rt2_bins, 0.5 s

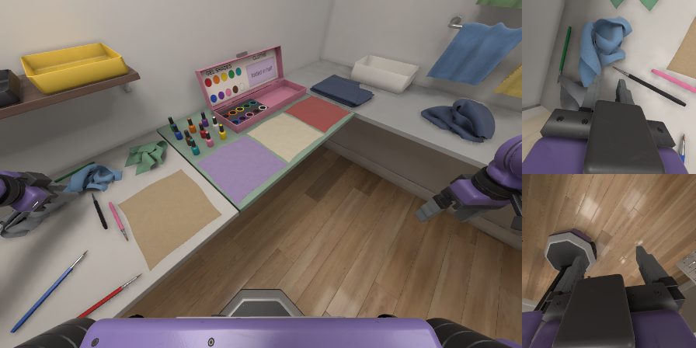R 335 -469 75, 0 0 -100, 0 -100 0, 94. L 408 561 72, 53 12 -84, -44 -80 -40, 31. Base. Head 0 50. Camera 127 0 488, 64 0 -77, 0 -100 0

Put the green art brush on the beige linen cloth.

0 128 128 128 128 128 128 0 172 168 121 152 115 104 180 128 128 128 128 128
